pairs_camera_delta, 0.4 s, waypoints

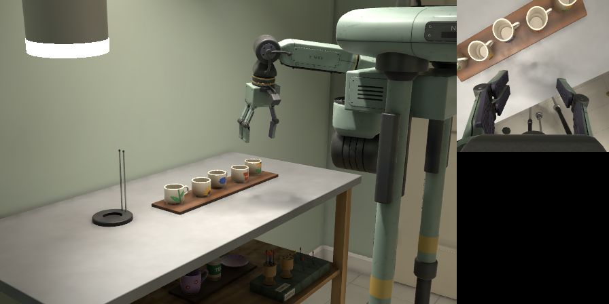R 86 -51 1534, -7 92 39, 91 -10 40, 77. Base. Camera 495, 0 -97 -23

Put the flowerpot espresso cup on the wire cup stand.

position x=-35 y=+27 z=+72 rotation rx=+9.8 ry=+24.1 rz=+8.0 grip=-1 | base forward=+0 left=+0 turn_left=+0.0
